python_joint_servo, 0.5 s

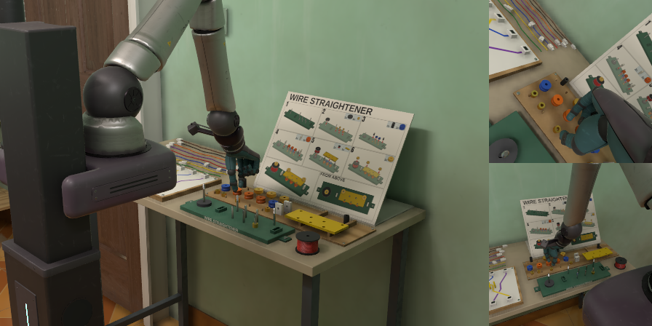R joints -11 52 1 113 -13 -22 4, 523 128 49, 0 0 -100, 94 35 0, 9, tips 15 30 124, 15 64 125, 7 43 74, -10 41 65, -22 39 59. Torso joints 768. Base. Camera -634 -1068 632, 67 68 -30, 71 -70 0
arm.servo_j([-0.187, 0.902, 0.016, 1.974, -0.222, -0.386, 0.073])
arm.gripper.move(0.009)
arm.move_thumb(0.015, 0.030, 0.124)
arm.move_index(0.015, 0.064, 0.125)
arm.move_middle(0.007, 0.043, 0.074)
arm.move_ring(-0.010, 0.041, 0.065)
arm.move_little(-0.022, 0.039, 0.059)
torso.move(0.768)
base.move(0.000, 0.000, 0.000)

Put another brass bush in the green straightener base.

arm.servo_j([-0.198, 0.969, 0.007, 1.947, -0.208, -0.429, 0.066])
arm.gripper.move(0.011)
arm.move_thumb(0.015, 0.028, 0.124)
arm.move_index(0.014, 0.065, 0.125)
arm.move_ring(-0.010, 0.041, 0.066)
arm.move_little(-0.021, 0.039, 0.059)
